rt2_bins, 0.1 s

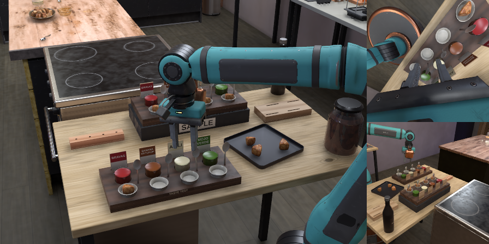R 297 236 955, -4 -4 -100, 69 73 -6, 40. Camera -599 651 1587, 79 -36 -50, -42 -91 0

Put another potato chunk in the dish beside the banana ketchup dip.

0 131 115 128 126 128 114 162
